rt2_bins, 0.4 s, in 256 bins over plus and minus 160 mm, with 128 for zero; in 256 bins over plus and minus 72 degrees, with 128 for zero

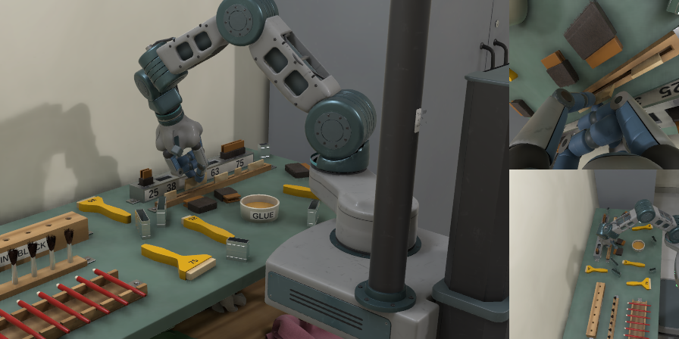R 611 -102 53, -2 -40 -91, 100 2 -3, 0, tips 0 -11 158, -15 0 128, 0 8 157, 23 0 97. Base. Camera -534 1012 615, 62 -72 -33, -75 -66 2

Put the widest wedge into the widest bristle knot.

0 147 76 169 128 127 128 255 128 128 128 128 128 128 128 128 128 128 128 128 128 128 128
